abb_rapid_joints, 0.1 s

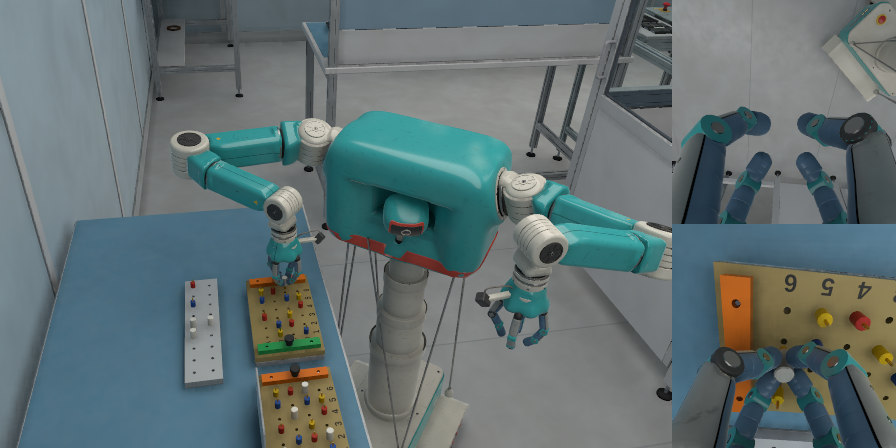R joints 76 65 -73 137 87 -84 90, 311 -208 75, -1 0 -100, 100 -2 -1, 10, tips 0 -12 123, 11 0 124, 0 12 123, -12 0 123. L joints 78 81 -50 108 -75 105 -42, 418 353 243, 1 0 -100, 0 -100 0, 32, tips 0 22 123, 22 0 123, 0 -23 124, -23 0 123. Torso joints 404. Base. Camera 1323 415 1045, -74 -36 -56, -46 89 4
T_ROB_R: MoveAbsJ [76.0,64.5,-73.5,137.2,86.7,-83.7,89.6], vmax, fine, tool0;
T_ROB_R: g_MoveTo 10.3;
T_ROB_R: Set_thumb [0.0,-11.7,123.1];
T_ROB_R: Set_index [11.5,0.0,123.6];
T_ROB_R: Set_middle [0.0,12.0,123.3];
T_ROB_R: Set_ring [-12.1,0.0,123.0];
T_ROB_L: MoveAbsJ [77.9,80.6,-50.2,107.9,-75.4,105.0,-41.9], vmax, fine, tool0;
T_ROB_L: g_MoveTo 32.0;
T_ROB_L: Set_thumb [0.0,22.5,123.0];
T_ROB_L: Set_index [22.3,0.0,123.3];
T_ROB_L: Set_middle [0.0,-22.9,123.5];
T_ROB_L: Set_ring [-22.9,0.0,123.0];
Set_torso [403.6];
Set_base [0.0,0.0,0.0];

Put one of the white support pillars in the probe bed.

T_ROB_R: MoveAbsJ [75.1,64.0,-74.1,137.0,85.3,-83.3,89.8], vmax, fine, tool0;
T_ROB_R: g_MoveTo 0.0;
T_ROB_R: Set_thumb [0.0,-7.9,121.3];
T_ROB_R: Set_index [5.2,0.0,120.5];
T_ROB_R: Set_middle [0.0,6.8,121.2];
T_ROB_R: Set_ring [-6.7,0.0,120.8];
T_ROB_L: g_MoveTo 32.1;
T_ROB_L: Set_index [22.4,0.0,123.2];
T_ROB_L: Set_middle [0.0,-23.0,123.5];
T_ROB_L: Set_ring [-23.0,0.0,122.9];
